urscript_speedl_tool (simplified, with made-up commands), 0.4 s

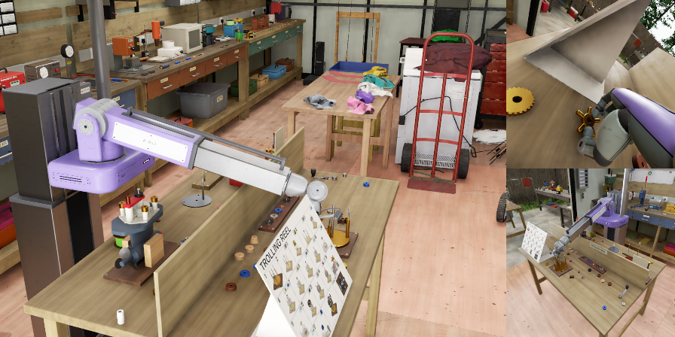R 158 907 1513, 0 100 0, -51 0 -86, 2, tips 19 31 104, 18 64 104, 7 33 70, -8 28 64, -17 31 56. Base. Camera 907, 0 36 93, 100 0 0

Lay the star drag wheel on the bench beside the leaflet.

speedl(in_tool([-0.002, 0.000, 0.006, 0.00, 0.00, 0.00]), a=5)
rq_move(255)
set_thumb([0.000, 0.000, 0.000])
set_index([0.000, 0.000, 0.000])
set_middle([0.000, 0.000, 0.000])
set_ring([0.000, 0.000, 0.000])
set_little([0.000, 0.000, 0.000])
set_base([0.000, 0.000, 0.000])
